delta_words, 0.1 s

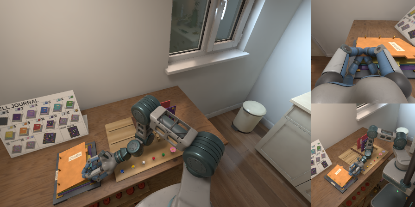R -333 717 266, -89 26 -37, -11 67 73, 5, tips 0 -12 156, 11 0 156, 0 12 157, -12 0 156. Base. Camera 794, 0 69 73, 100 0 0

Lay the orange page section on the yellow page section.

R right 1 tipright 1 close 5t500520487i466501473m499465473r532501476 B500500500
